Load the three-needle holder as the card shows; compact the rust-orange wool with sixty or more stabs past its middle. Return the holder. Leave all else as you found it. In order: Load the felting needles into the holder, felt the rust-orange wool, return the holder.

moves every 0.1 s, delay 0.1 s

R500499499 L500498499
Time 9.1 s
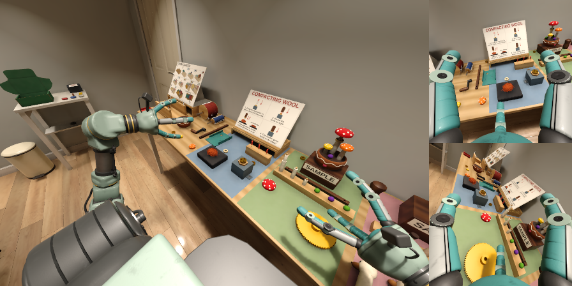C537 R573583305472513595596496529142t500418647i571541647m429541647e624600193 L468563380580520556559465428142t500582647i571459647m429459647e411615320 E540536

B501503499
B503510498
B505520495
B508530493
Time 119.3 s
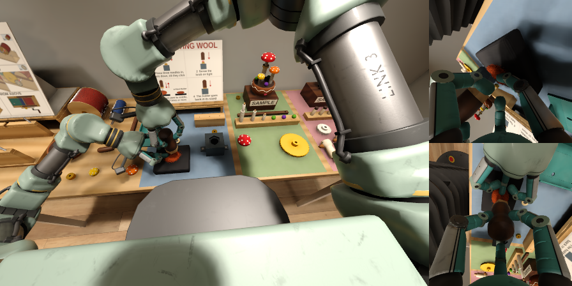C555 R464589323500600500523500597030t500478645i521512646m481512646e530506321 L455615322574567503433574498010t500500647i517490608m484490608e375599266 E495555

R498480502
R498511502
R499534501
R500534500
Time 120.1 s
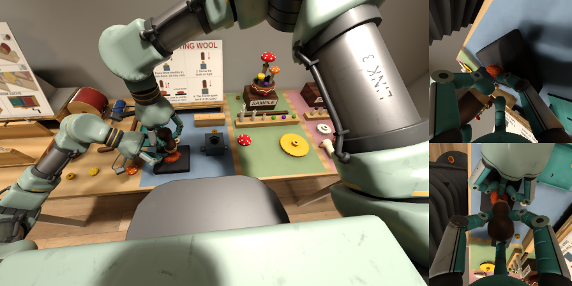C555 R463589324500600500523500597030t500478645i521512646m481512646e529506321 L455615322574567503433574498010t500500646i517490608m484490608e375599266 E495555

R497480499
R497511499 Lt500504502
R498534499e492525512
R500535499 Lt500504503
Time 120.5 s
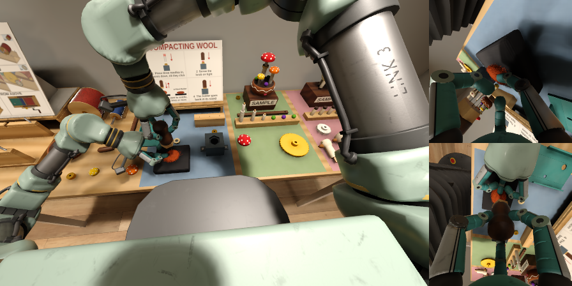C555 R462585324500600500523500597030t500478645i521512646m481512646e529503319 L455615322574567503433574498010t500500646i517490608m484490608e374599266 E495555

R501517499
R501485499
R502463498
R502462497
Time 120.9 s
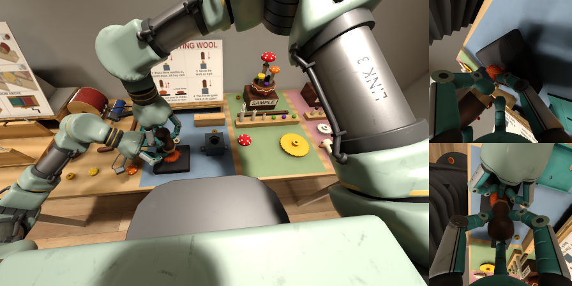C555 R462589324500600500523500597030t500478645i521512646m481512646e528507321 L455615322574567503433574498010t500500647i517490608m484490608e375599266 E495555

R503480495
R502512496 Lt500504502
R502534497
R501535499
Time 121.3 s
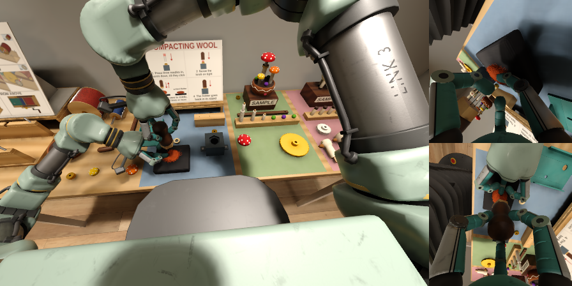C555 R462585323500600500523500597030t500478645i521512646m481512646e529503320 L455615322574567503433574498010t500500647i517490608m484490608e374599266 E495555

R501517499
R501486499
R502464498
R501463497
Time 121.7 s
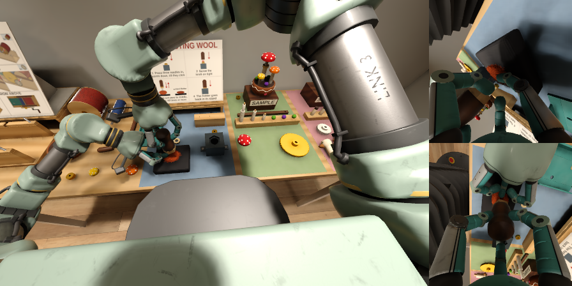C555 R462589323500600500523500597030t500478645i521512646m481512646e528507321 L455615322574567503433574498009t500500647i517490608m484490608e375599266 E495555

R501479496
R501511496
R501534498 Lt500504501
R501535498
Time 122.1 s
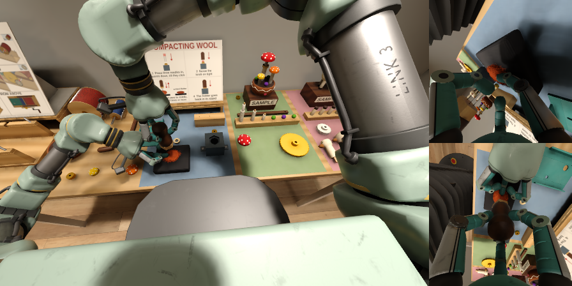C555 R462585322500600500523500597030t500478645i521512646m481512646e529502319 L455615322574567503433574498009t500500647i517490608m484490608e374599266 E495555

R501517499
R501486499 Lt500504502
R502464498
R501464497
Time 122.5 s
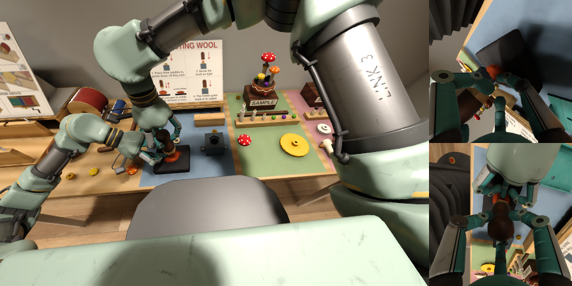C555 R462589322500600500523500597030t500478645i521512646m481512646e528506321 L455615322574567503433574498010t500500646i517490608m484490608e375599266 E495555

R501479496
R501511496 Lt500504503
R501534498
R501535498 Lt500503503
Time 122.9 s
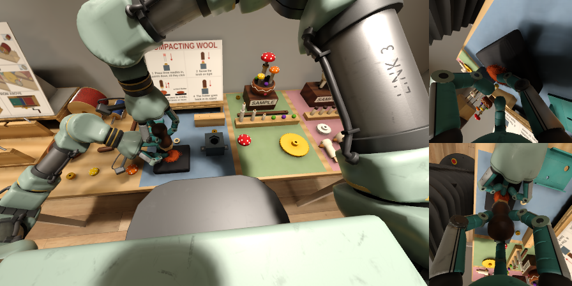C555 R462585321500600500523500597030t500478645i521512646m481512646e529502319 L455615322574567503433574498010t500500647i517490608m484490608e374599266 E495555

R501517499
R502485499 Lt500504502
R502464499
R501464499
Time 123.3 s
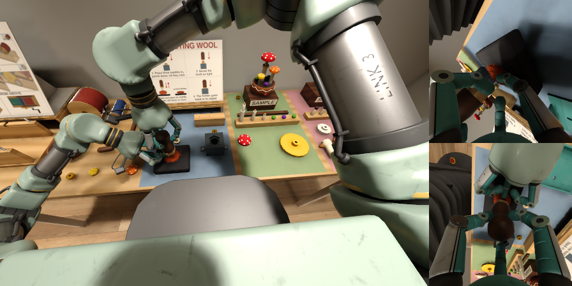C555 R462589321500600500523500597030t500478645i521512646m481512646e528506320 L455615322574567503433574498010t500499647i517490608m484490608e375599266 E495555

R501476499
hold
hold
Rm531483479
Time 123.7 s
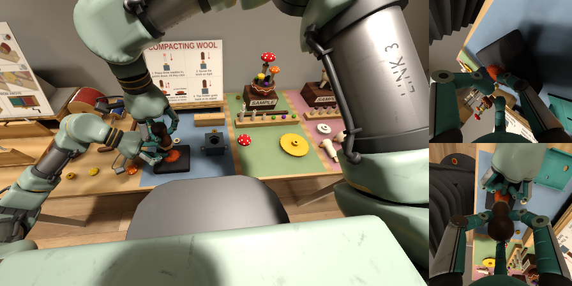C555 R462582321500600500523500597030t500478645i521512646m481512646e529501318 L455615322574567503433574498010t500500647i517490608m484490608e374599266 E495555

hold
R502499501
R502499507
R502510509
R502530507
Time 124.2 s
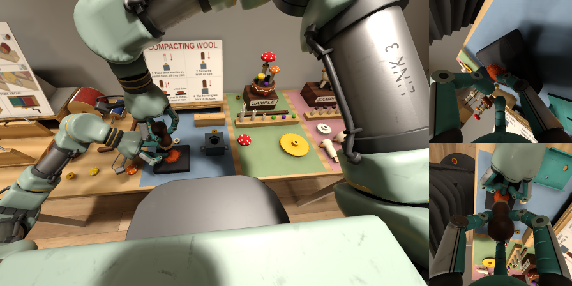C555 R462582322500600500523500597030t500478645i521512646m481511646e529501318 L455615322574567503433574498010t500500647i517490608m484490608e375599266 E495555

R501538503 Lt500505501
R501529500
R501501499
R502472498
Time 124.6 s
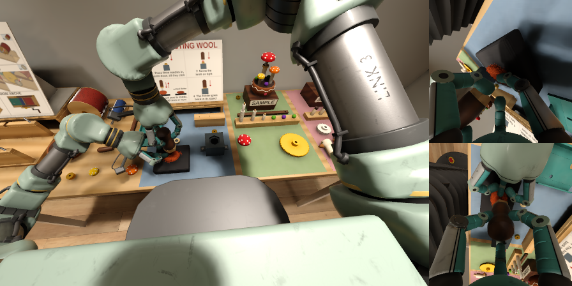C555 R462592324500600500523500597030t500478645i520512645m480511646e528507321 L455615322574567503433574498010t500500646i517490608m484490608e375599266 E495555

R503460498 Lt500504503
R505468498
R506495498
R504525499
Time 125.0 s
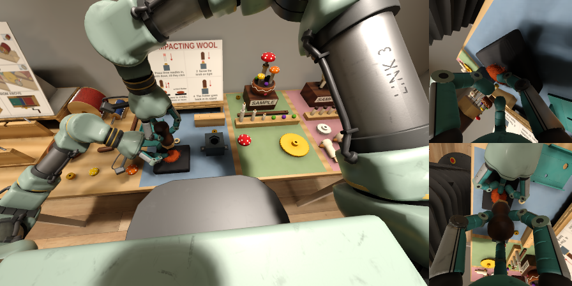C555 R463583324500600500523500597030t500478645i520512645m480511646e530502319 L455615322574567503433574498010t500500646i517490608m484490608e374599266 E495555

R503537499
R501529498
R501502499
R501472498
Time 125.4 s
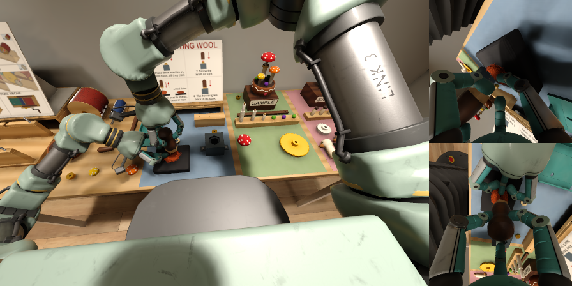C555 R464591324500600500523500597030t500478645i520512645m480511646e529506321 L455615322574567503433574498009t500500646i517490608m484490608e375599266 E495555

R502460498
R503468496
R503496495
R502526497
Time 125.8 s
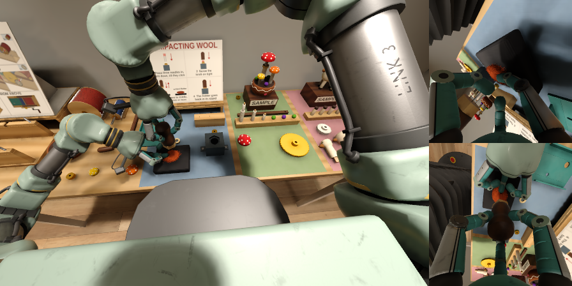C555 R464583323500600500523500597030t500478645i520512645m480511646e531502319 L455615322574567503433574498010t500500647i517490608m484490608e374599266 E495555

R502537498
R501528499 Lt500504503
R501501499
R501472498
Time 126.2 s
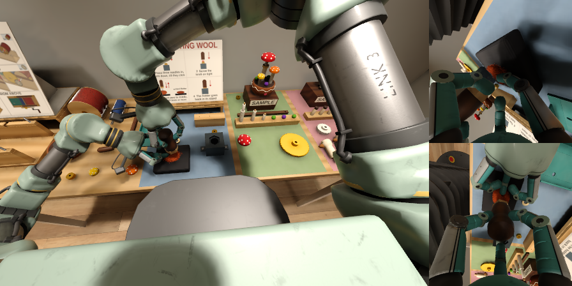C555 R464592323500600500523500597030t500478645i520512645m480511646e530506321 L455615322574567503433574498010t500500647i517490608m484490608e375599266 E495555

R501462497
R500469495
R500495495e499502501
R500525496 Lt500505502
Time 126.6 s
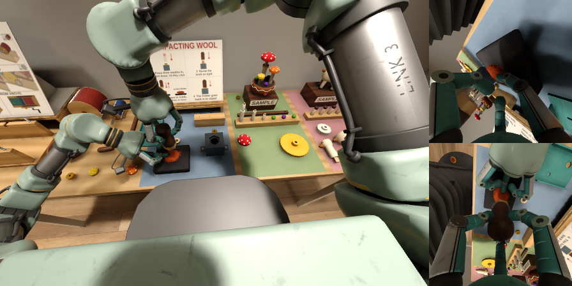C555 R464583322500600500523500597030t500478646i520512645m481511646e531501319 L455615322574567503433574498010t500500647i517490608m484490608e374599266 E495555

R500536498
R501529498 Lt500505501
R501501499
R502472498
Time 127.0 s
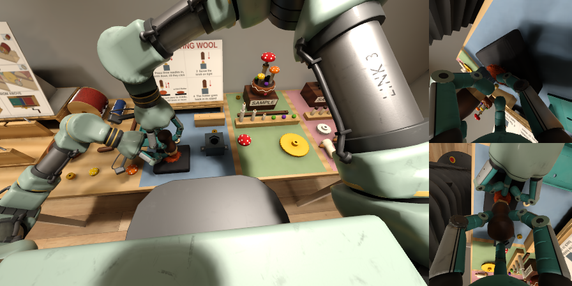C555 R464591321500600500523500597030t500478646i520512645m481511646e529506321 L455615322574567503433574498010t500500647i517490608m484490608e375599266 E495555

R500461497
R498469496 Lt500504503
R497496495
R498526496
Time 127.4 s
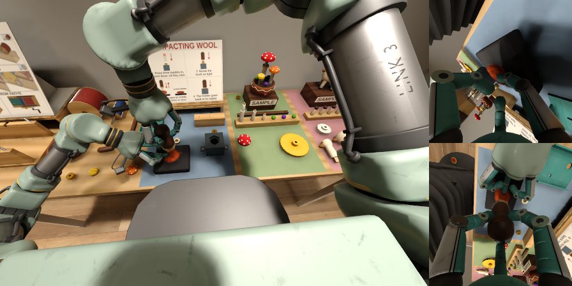C555 R463583321500600500523500597030t500478646i520512645m481511646e530501319 L455615322574567503433574498010t500501646i517490608m484490608e374599266 E495555

R499537498
R500528499
R501501499
R502472499
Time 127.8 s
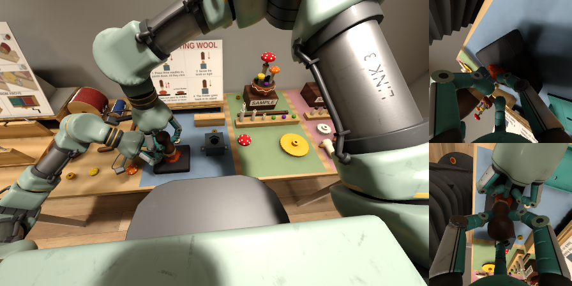C555 R462592320500600500523500597030t500478645i520512645m481511646e528506320 L455615322574567503433574498010t500500647i517490608m484490608e375599266 E495555

R500462498
R498469498
R497495496
R498525498
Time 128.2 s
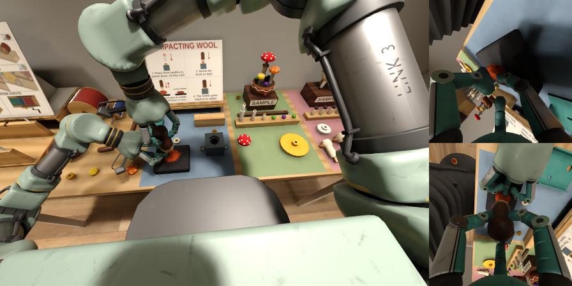C555 R462583320500600500523500597030t500478646i520512645m480511646e529501318 L455615322574567503433574498009t500500647i517490608m484490608e374599266 E495555

R500536499
R501528499
R501501498 Lt500504502
R501473498
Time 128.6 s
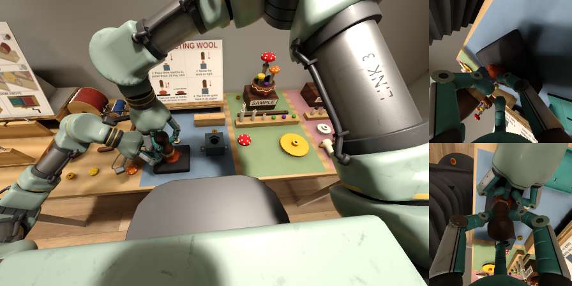C555 R461591320500600500523500597030t500478645i520512645m481511646e527506320 L455615322574567503433574498010t500500647i517490608m484490608e375599266 E495555

R501462500
R502470503
R502495503
R502525503
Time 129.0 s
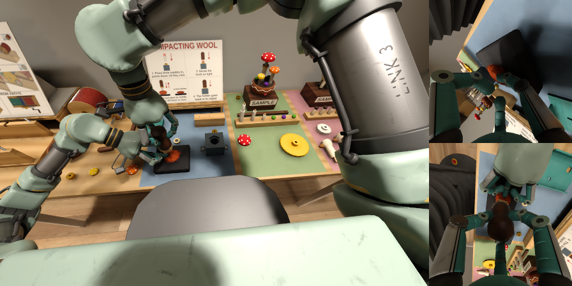C555 R461583320500600500523500597030t500478646i520512645m480511646e528501318 L455615322574567503433574498010t500500647i517490608m484490608e375599266 E495555

R502536501
R501528499
R501501499
R501472498
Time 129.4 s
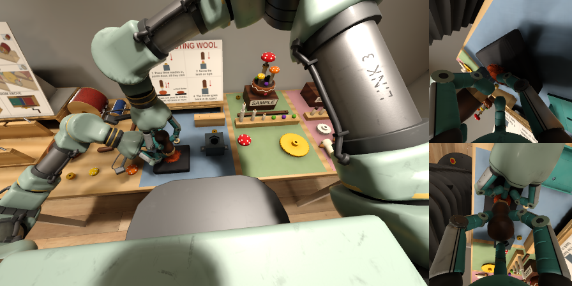C555 R462591321500600500523500597030t500478645i520512645m481511646e527506320 L455615322574567503433574498010t500500647i517490608m484490608e375599266 E495555

R502462500
R502469502
R503495503
R502525502
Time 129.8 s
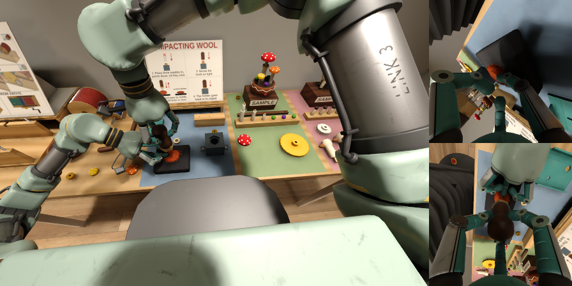C555 R462583321500600500523500597030t500478646i520512645m480511646e529501318 L455615322574567503433574498010t500500647i517490608m484490608e375599266 E495555

R502536501
R501528499
R501501499
R501473498
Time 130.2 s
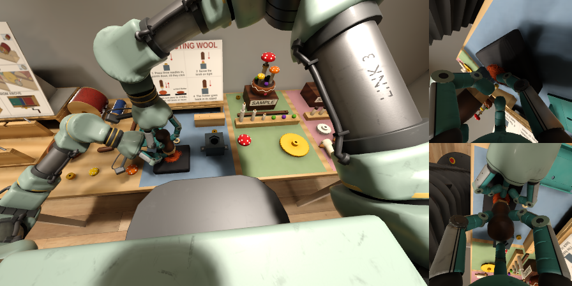C555 R462591322500600500523500597030t500478645i520512645m481511646e528506320 L455615322574567503433574498010t500500647i517490608m484490608e375599266 E495555

R501462499
R502470502
R503495503 Lt500505502
R502525502
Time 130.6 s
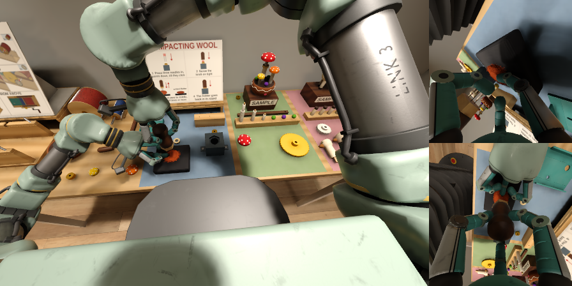C555 R462583322500600500523500597030t500478646i520512645m480511646e529501318 L455615322574567503433574498010t500500647i517490608m484490608e374599266 E495555

R502536501e494525513
R501528499
R501501499m532484479
R501472498
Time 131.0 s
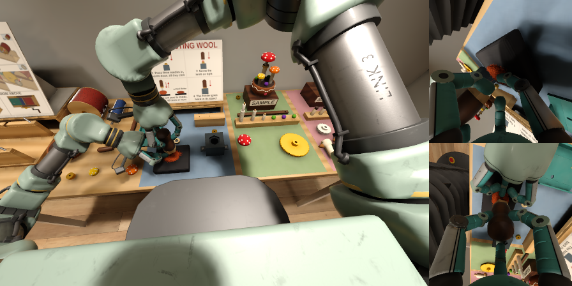C555 R462591323500600500523500597030t500478645i520512645m481511646e528507321 L455615322574567503433574498010t500500646i517490608m484490608e375599266 E495555

R501462498 Lt500504502
R501469499
hold
hold
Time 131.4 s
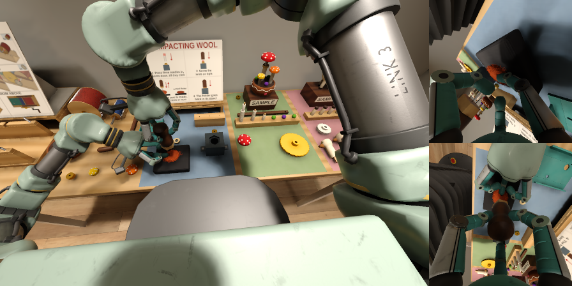C555 R462583323500600500523500597030t500478646i520512645m481512646e529502319 L455615322574567503433574498010t500500646i517490608m484490608e374599266 E495555

hold
hold
hold
R499501496 L502496499
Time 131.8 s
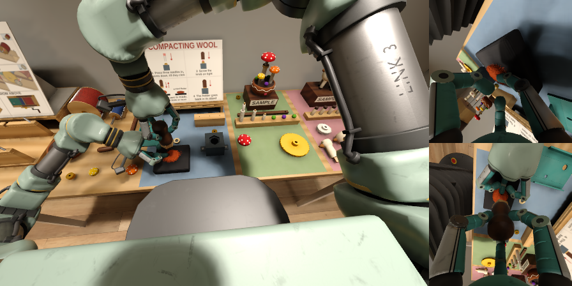C555 R462582323500600500523500597030t500478646i520512645m481512646e530502318 L455615322574567503433574498010t500500646i517490608m484490608e375599266 E495555

R498503495 L502493499
R498504495 L500489499
R499505497 L497487499t500503502
R501507498 L491485499
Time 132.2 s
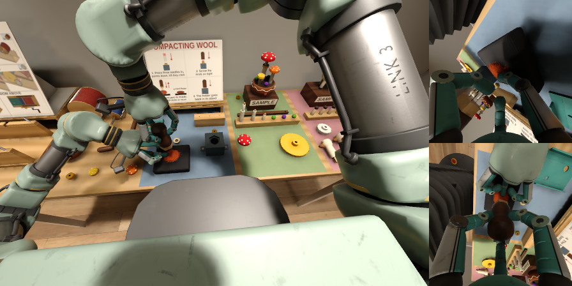C555 R461583322500600500523500597030t500478646i520512645m481512646e529502318 L455613322574567503433574498011t500502647i517490608m484490608e374598266 E495555

R501511499 L486486498t500500501
R501515499 L483488498t500498499
R501517499500497500500 L483491498t500497498
R501512499500478500500 L488494499
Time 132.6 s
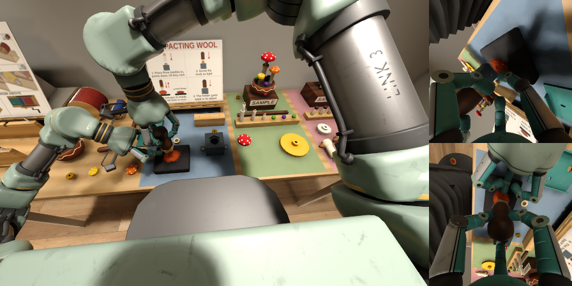C555 R461587322500600500523500597030t500478646i520512645m481512646e528504319 L451609322574567503433574498011t500502648i517490608m484490608e372595265 E495555

R502506499500457500500 L494497499
R502501500501441501500
R502500500501434501500
R501499500500432500500
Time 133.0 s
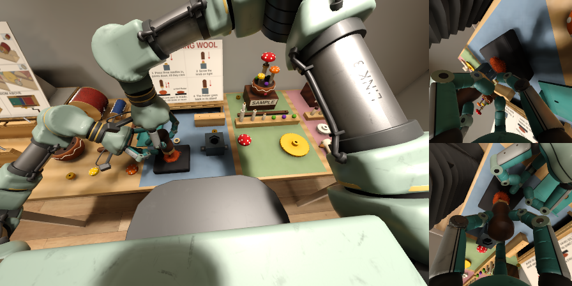C555 R462590322500600500477500597030t500478645i520512645m481512646e529510324 L448608322574567503433574498010t500500647i517490608m484490608e370593264 E495555

R501499499500431500500
R500499500500431500500e501536514
R501499500500431500500
R501499500501431500500e499537511
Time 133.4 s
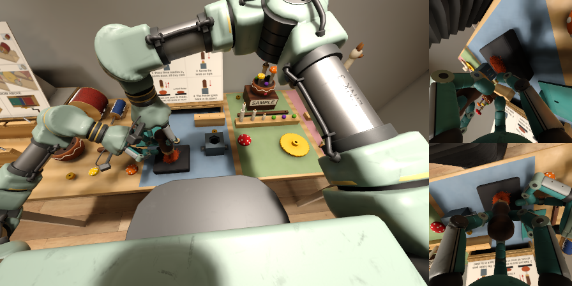C555 R461590322500600500415500552030t500478645i520512645m481511646e531521329 L448609322574567503433574498010t500500647i517490608m484490608e370593264 E495555

R501499499501431500500
R500499499500431500500
R500499499500432500500e494534505
R500499499500432500500
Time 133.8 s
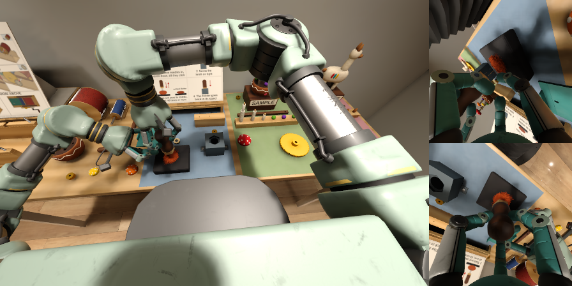C555 R461590322500600500403500477030t500478645i520512645m481511646e531532332 L448609322574567503433574498010t500500647i517490608m484490608e370593264 E495555

R500499498500431500500e494537503
R501499498501431500500i470480479m531484480
R501498498501435500500
R501491499501453500500
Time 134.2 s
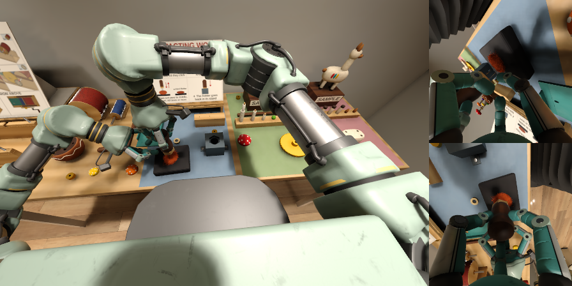C555 R461590322500600500448500415030t500477646i521512645m481511646e529543333 L448609322574567503433574498010t500500647i517490608m484490608e370593264 E495555

R501483499500474500500
R501477499
R501476499
R501482499
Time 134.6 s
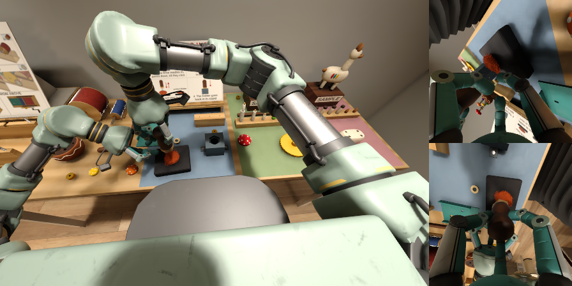C555 R461586322500600500477500403030t500477646i521512645m481512646e528544333 L448609322574567503433574498010t500500647i517490608m484490608e370593264 E495555

hold
hold
hold
hold
R501498498500512500500e500500500
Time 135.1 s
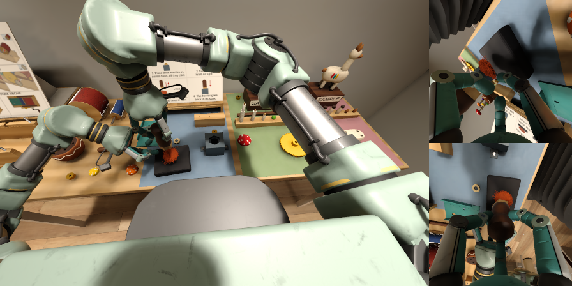C555 R461582322500600500477500403030t500477646i521512645m481512646e528540332 L448609322574567503433574498010t500500647i517490608m484490608e370593264 E495555

R502498498500525500500
R502498498500541500500
R502499498500553500500
R502498498500560500500e504473496
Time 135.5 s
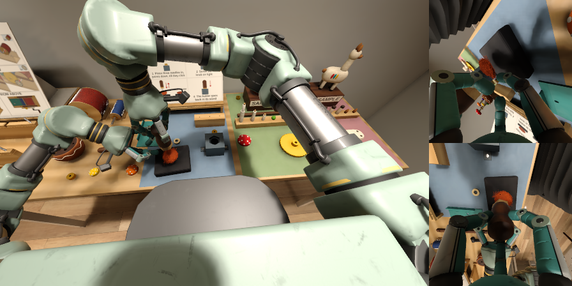C555 R461583322500600500456500410030t500477646i521512645m481512646e529539332 L448609322574567503433574498010t500500647i517490608m484490608e370594264 E495555

R502498498500563500500
R502498498500564500500
R502498498500564500500e503471493
R502498498500564501500
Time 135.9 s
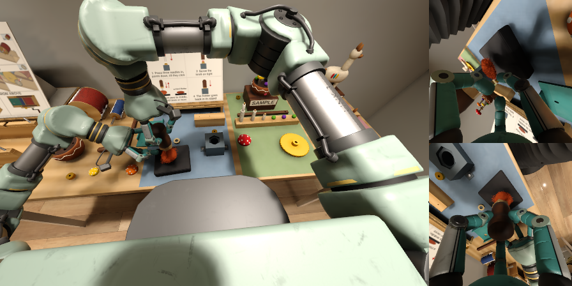C555 R461582321500600500409500459030t500477646i521512645m481512646e531528331 L448609322574567503433574498010t500500647i517490608m484490608e370593264 E495555

R502498497500564501500
R502498498500564500500
R502498497500564500500
R502498498500562500500
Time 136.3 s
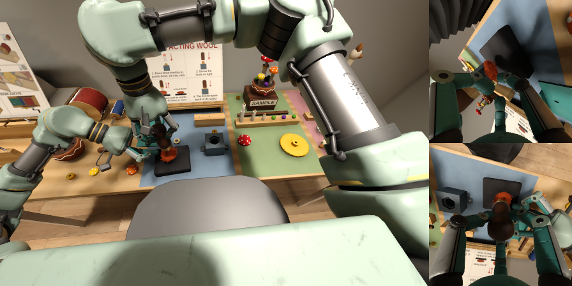C555 R462583321500600500405500531030t500477646i521512645m481512646e531518328 L448609322574567503433574498010t500500647i517490608m484490608e370593264 E495555

R502498498500560501500i469482479e497475486
R502498498500556501500
R502499498500552501500
R502498498500544500500
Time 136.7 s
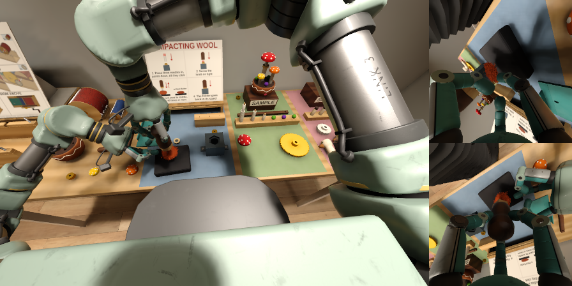C555 R462582320500600500446500584030t500478645i521512645m481512646e531508323 L448609322574567503433574498010t500500647i517490608m484490608e370593264 E495555

R501498498500537500500
R501498498500526500500
R501499499500517500500
R502502499
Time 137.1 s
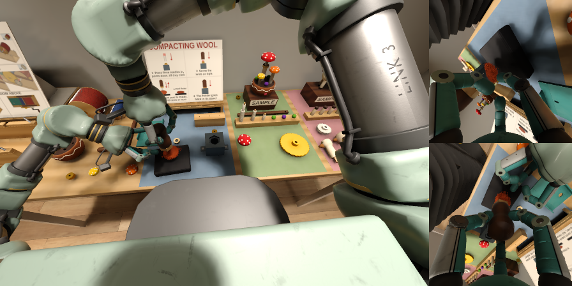C555 R462582320500600500489500599030t500478645i520512645m481512646e529501318 L448608322574567503433574498010t500500647i517490608m484490608e370593264 E495555

R502506499500504500500
R502510499
R501512499
R501512499
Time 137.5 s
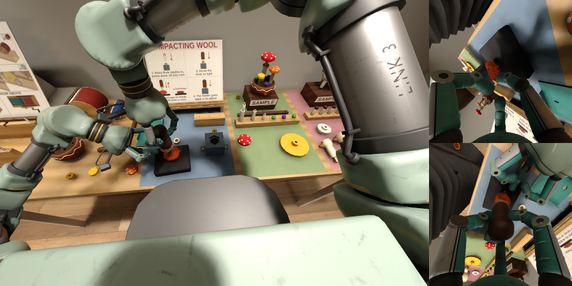C555 R462584320500600500497500600030t500478645i520512645m481512646e528501318 L448609322574567503433574498010t500500647i517490608m484490608e370593264 E495555

R501510499
R501506499
hold
hold
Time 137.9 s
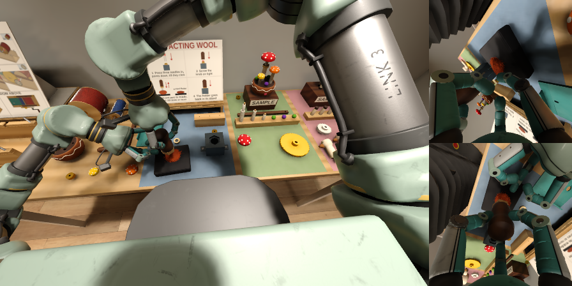C555 R462588320500600500497500600030t500478645i520512645m481512646e528503319 L448609322574567503433574498010t500500647i517490608m484490608e370593264 E495555

hold
R502497499
R502495500
R503494503
R503495505
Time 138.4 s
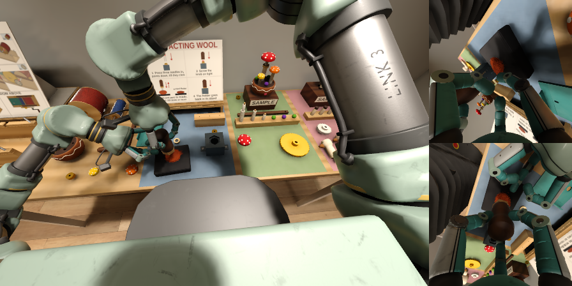C555 R462588320500600500497500600030t500478645i520512645m481512646e528503319 L448609322574567503433574498010t500500647i517490608m484490608e370593264 E495555

R504498505
R503502504
R503505503
R502506501
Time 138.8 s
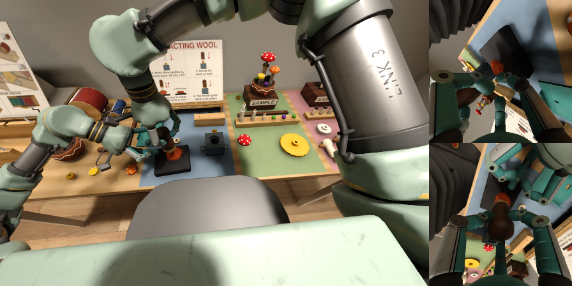C555 R463588322500600500497500600030t500478645i520512645m481512646e529504320 L448609322574567503433574498010t500500647i517490608m484490608e370593264 E495555

R501505500
R501504499500499501500
R501502499500496501500
R501500499500492500500
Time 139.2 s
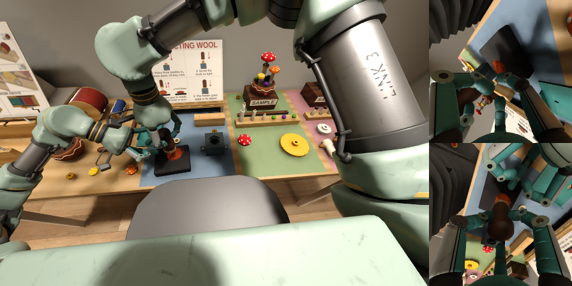C555 R463590323500600500497500600030t500478645i520512645m481512646e529505320 L448609322574567503433574498010t500500647i517490608m484490608e370593264 E495555

R501499499500486500500
R501499499500480500500
R501499499500475500500
R501498499500472500500
